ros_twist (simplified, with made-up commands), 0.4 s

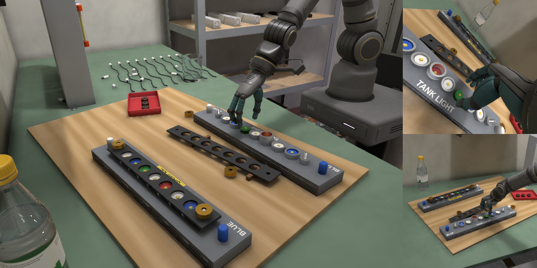R 508 70 78, 1 0 -100, 99 15 1, 41, tips 12 11 105, 18 66 106, 3 65 106. Base. Camera 911 654 411, -38 -80 -47, -90 44 -3

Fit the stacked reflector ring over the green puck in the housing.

twist: {linear: {x: -0.019, y: 0.138, z: 0.016}, angular: {x: 0.00, y: 0.00, z: 0.00}}
gripper: {position: 0.051}
thumb: {thumb_x: 0.000, thumb_y: 0.000, thumb_z: 0.000}
index: {index_x: 0.000, index_y: 0.000, index_z: 0.000}
middle: {middle_x: 0.001, middle_y: 0.002, middle_z: 0.000}
cmd_vel: {linear: {x: 0.000, y: 0.000}, angular: {z: 0.000}}
